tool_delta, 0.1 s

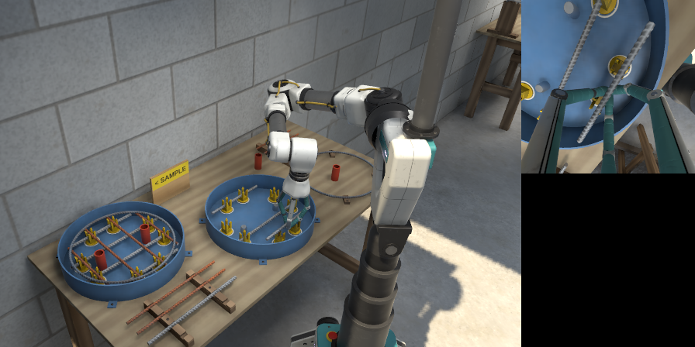R 126 1016 1165, -7 100 6, 74 10 -67, 0, tips 0 -4 199, 5 3 199, -3 4 199. Base. Camera 1073, 2 57 82, 100 -4 0

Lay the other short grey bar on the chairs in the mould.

R500500512501501502512t500514494i484490492m517488491 B500500500
